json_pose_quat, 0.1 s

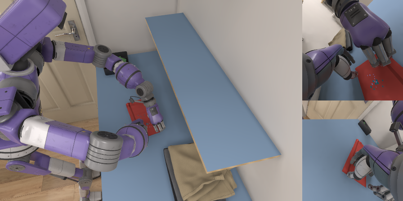R 456 -76 788, 20 7 -98, -12 99 5, 29, tips 15 25 124, 21 69 125, 4 69 125, -13 69 122. L 550 -64 806, 17 1 -99, -14 99 -2, 30, tips 15 -25 124, 21 -69 125, 4 -69 125, -12 -70 122. Base. Camera 416 -625 1700, 13 64 -76, 97 -23 -3
{"right": {"position": [0.456, -0.076, 0.788], "rotation": [0.101, -0.057, 0.993, 0.030], "gripper": 0.029, "thumb": [0.015, 0.025, 0.124], "index": [0.021, 0.069, 0.125], "middle": [0.004, 0.069, 0.125], "ring": [-0.013, 0.069, 0.122]}, "left": {"position": [0.550, -0.064, 0.806], "rotation": [0.086, -0.070, 0.994, -0.003], "gripper": 0.030, "thumb": [0.015, -0.025, 0.124], "index": [0.021, -0.069, 0.125], "middle": [0.004, -0.069, 0.125], "ring": [-0.012, -0.070, 0.122]}, "base": [0.000, 0.000, 0.000]}

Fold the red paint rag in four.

{"right": {"position": [0.456, -0.076, 0.786], "gripper": 0.030, "index": [0.021, 0.068, 0.125]}, "left": {"position": [0.550, -0.064, 0.791], "rotation": [0.088, -0.070, 0.994, -0.003], "gripper": 0.029, "index": [0.021, -0.070, 0.125], "middle": [0.004, -0.070, 0.125]}}
